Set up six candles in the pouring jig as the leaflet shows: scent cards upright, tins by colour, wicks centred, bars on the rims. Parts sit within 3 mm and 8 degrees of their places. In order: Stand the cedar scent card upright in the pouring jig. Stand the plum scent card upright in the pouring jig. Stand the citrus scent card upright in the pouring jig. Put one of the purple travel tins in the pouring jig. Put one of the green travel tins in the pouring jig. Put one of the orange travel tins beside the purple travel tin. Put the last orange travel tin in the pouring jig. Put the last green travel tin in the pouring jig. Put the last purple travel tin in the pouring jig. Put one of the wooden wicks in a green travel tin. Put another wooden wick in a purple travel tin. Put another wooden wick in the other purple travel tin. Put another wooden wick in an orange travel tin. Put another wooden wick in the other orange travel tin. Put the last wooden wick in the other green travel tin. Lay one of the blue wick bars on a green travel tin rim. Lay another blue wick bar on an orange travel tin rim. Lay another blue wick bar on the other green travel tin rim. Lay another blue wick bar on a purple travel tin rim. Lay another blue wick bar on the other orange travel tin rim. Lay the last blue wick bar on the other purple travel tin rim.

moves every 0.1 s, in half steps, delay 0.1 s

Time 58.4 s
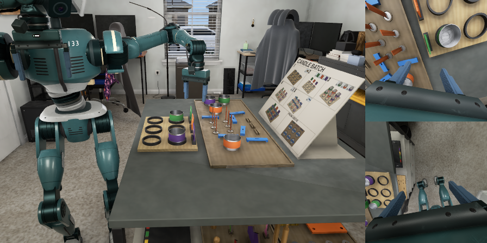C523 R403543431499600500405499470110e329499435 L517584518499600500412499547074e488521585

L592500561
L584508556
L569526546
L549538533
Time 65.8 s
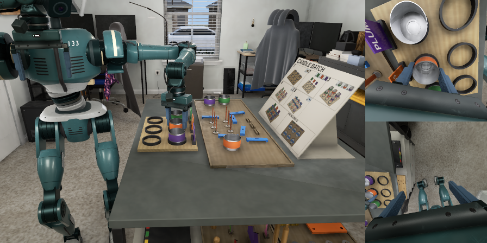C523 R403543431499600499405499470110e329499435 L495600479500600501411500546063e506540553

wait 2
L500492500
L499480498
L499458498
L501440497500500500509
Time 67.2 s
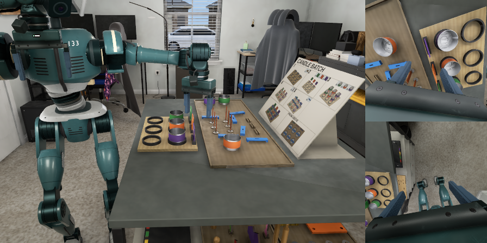C523 R403543431499600499405499470110e329499435 L517583465499600500411499546074e507546536

L587506443499500496500
L587508443
L576520452
L558536463
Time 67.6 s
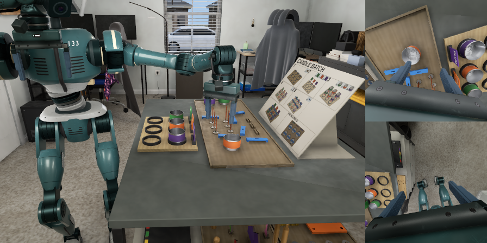C523 R403543431499600499405499470110e329499435 L535584453498600500411499546074e505548518

L536540477500500496500
L517536489
L507524495
hold
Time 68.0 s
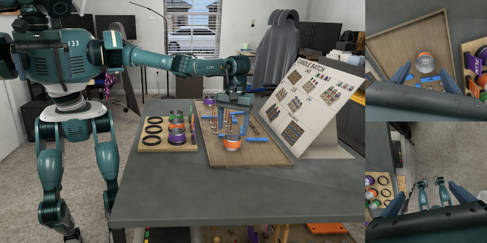C523 R403543431499600499405499470110e329499435 L543592448499600500411499546074e501548508

hold
L501500502
hold
hold
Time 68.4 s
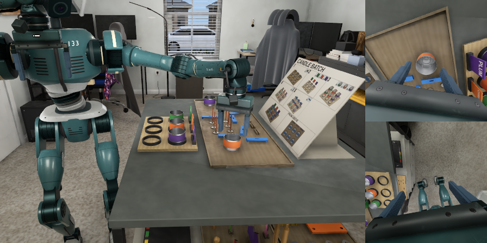C523 R403543431499600499405499470110e329499435 L543593447500600500411500546074e501548508

hold
L501514502501500502500
L500528504
L500538504501500502500
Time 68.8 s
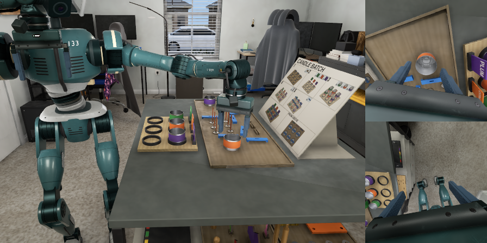C523 R403543431499600499405499470110e329499434 L544595448499600500411499546074e501549509

L501540502
L499534498
L499522498
L500510500
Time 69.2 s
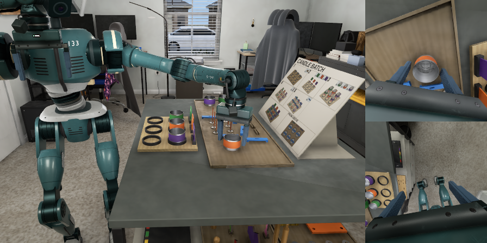C523 R403543431499600500405499470110e329499435 L543603448499600500411499546074e501552509

hold
hold
L500500500500500500473
hold
hold
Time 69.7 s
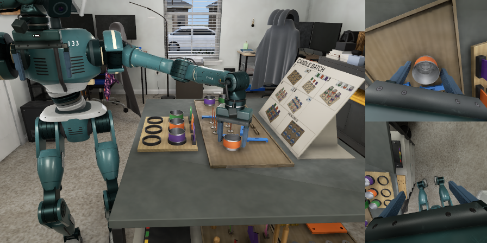C523 R403543431499600499405499470110e329499435 L543603448499600500411499546069e501552509

hold
hold
hold
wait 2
L500486500
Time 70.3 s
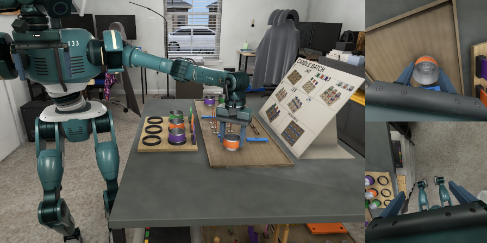C523 R403543431499600499405499470110e329499435 L543603448499600500411499546056e501552509

L500470500
L501450502
L498436501
L484420502
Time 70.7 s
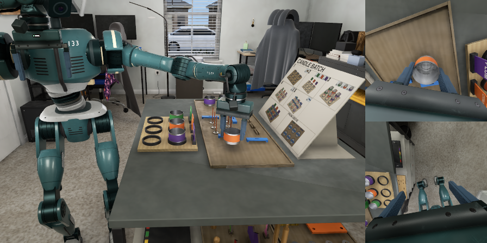C523 R403543431499600500405499470110e329499435 L543596448499600500411499546056e501550509

L465418503
L438438505
L413466508
L399484511
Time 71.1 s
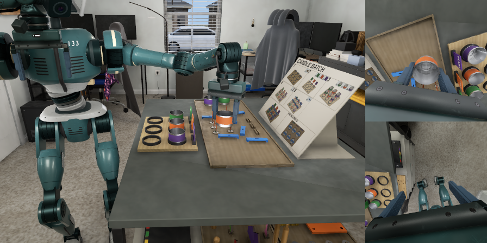C523 R403543431499600500405499470110e329499434 L534581449500600500411499546056e503546513

L397490510e510496537
L394492509499500503500
L394492509
L394492509e503494514
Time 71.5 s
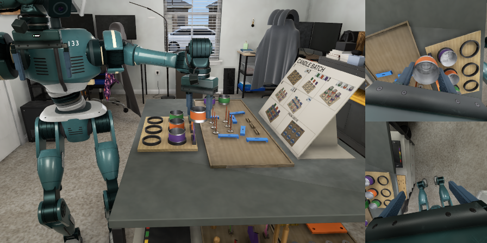C523 R403543431499600500405499470110e329499434 L512578451500600500411500547056e505546521

L397490510e502490506
L397490510e500492494
L396490508500500500500e499490485
L404492507e497488482
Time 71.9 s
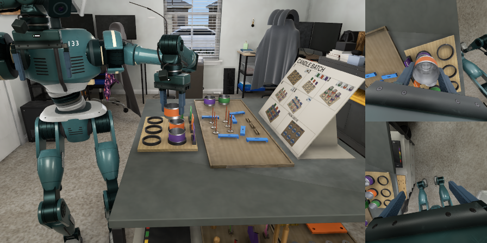C523 R403543431499600500405499470110e329500434 L490576453500600500411500546056e506545522

L415492507e497488480
L436494505e499486485
L456496502e496492484
L478496500e500496494
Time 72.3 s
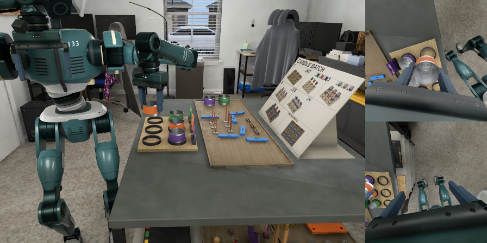C523 R403544431499600500405499470110e329500435 L474574454500600500411500547056e505542518

hold
hold
hold
B499500500
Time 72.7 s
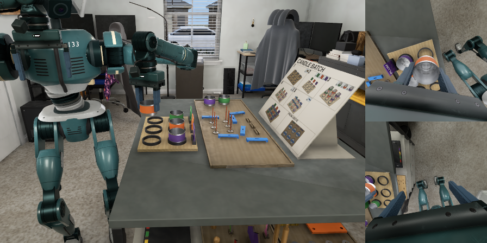C523 R403543431499600500405499470110e329500435 L472574454500600500411500547056e505541517

B491502500
B476506501
B462509501
B455511501
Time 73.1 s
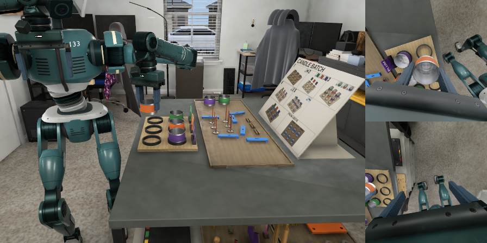C523 R402544437499600500405499470110e329500439 L472574460500600501411499546056e505541522

B457510501
L499502498 B468507501
B485503500
hold
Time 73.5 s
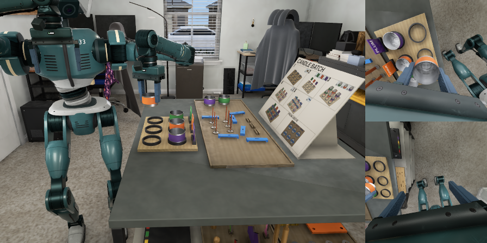C523 R401543455499600499405499470110e328500457 L471574478500600500411500546056e503541540

hold
hold
hold
hold
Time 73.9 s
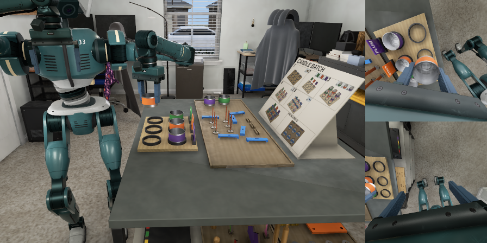C523 R401543454499600499405499470110e327500457 L471574477500600500411500546056e503541540

hold
L501514502
L503528503
L505548502
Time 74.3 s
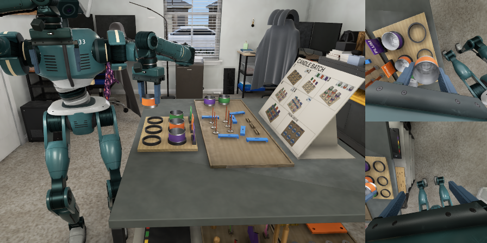C523 R401543454499600499405499470110e327500457 L471576477500600500411500546056e503542541

L506562504
L506568504
L506568504
L506554504
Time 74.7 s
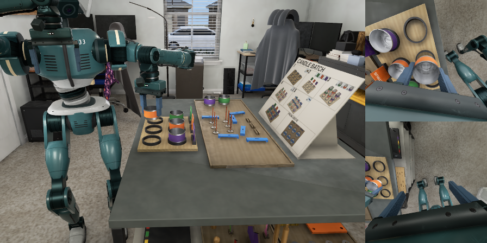C523 R401543454499600499405499470110e327500457 L472589478500600501411500546056e504545544

L505536502
L503518501
L500506500
hold
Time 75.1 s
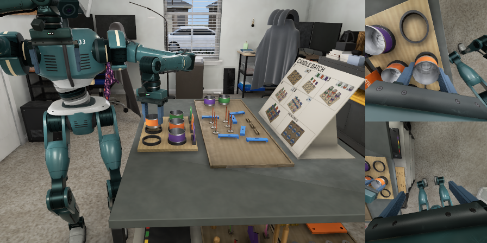C523 R401543454499600499405499470110e327500457 L473596479500600500411500546056e504548546

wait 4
L499500498
hold
hold
hold
L500500500502500499500
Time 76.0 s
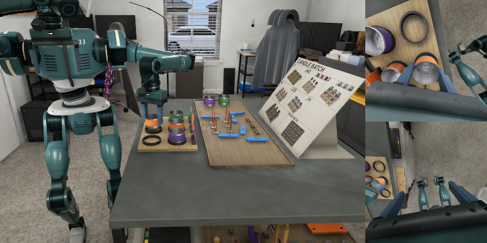C523 R401543454499600499405499470110e327500457 L473596478500600500411500546056e504548546

L500502500
L500506500502500499500
L500510500
L500510500
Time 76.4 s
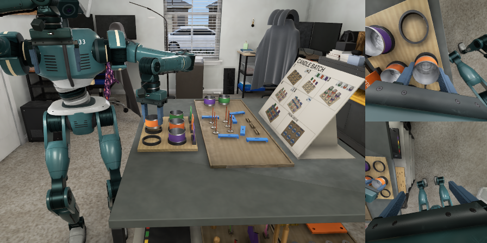C523 R401543454499600499405499470110e327500457 L473597478501600502411500546056e504548545

L500510500
L500510500
L501512502
L501512502
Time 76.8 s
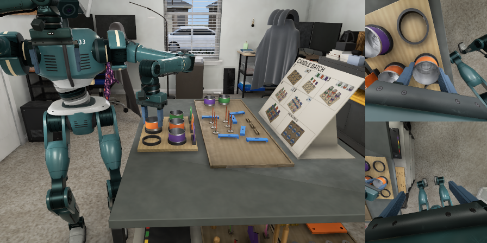C523 R401543454499600499405499470110e327500457 L473599478501600501411500546056e504549545

L500500500
hold
hold
hold
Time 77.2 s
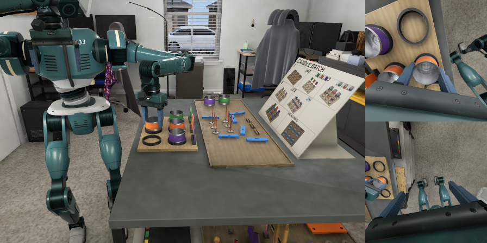C523 R401543454499600500405499470110e327500457 L473599478501600502411500546056e504549545

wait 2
L500490500
L500484500
L500488500
hold
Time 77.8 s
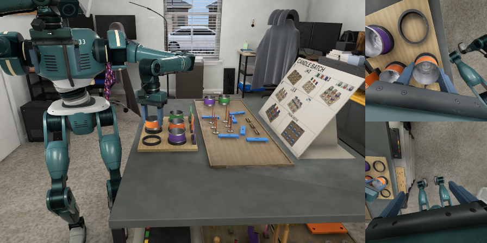C523 R401543454499600499405499470110e327500457 L473597478501600502411500546056e504549545

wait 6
L501502502
L501506502501500502500
L500508500
L500508500
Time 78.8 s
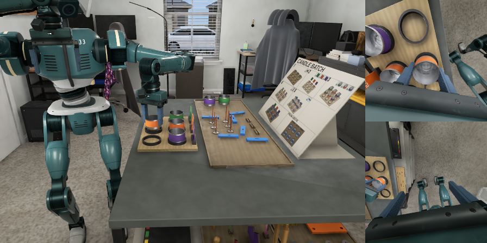C523 R401543454499600499405499470110e327500457 L473597479500600502411499546056e504549545

L500508500
L500510500
L500510500
L500510500
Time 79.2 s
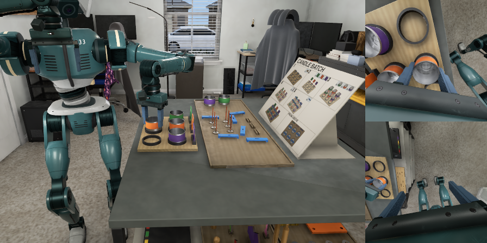C523 R401543454499600499405499470110e327500457 L473599479500600502411499546056e504549545

L500508500
L500506500
hold
L500502500
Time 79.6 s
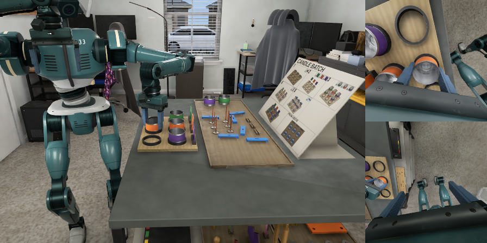C523 R401543454499600499405499470110e327500457 L473601479500600502411499546056e504550545

hold
hold
L500502500500500500510
L500502500500500500509
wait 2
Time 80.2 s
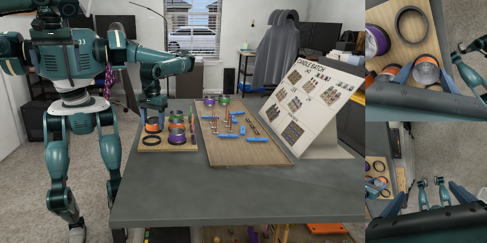C523 R401543454499600499405499470110e327500457 L473601479500600502411499546066e504550545

L500492500
L500480500
L501460502
L504440505
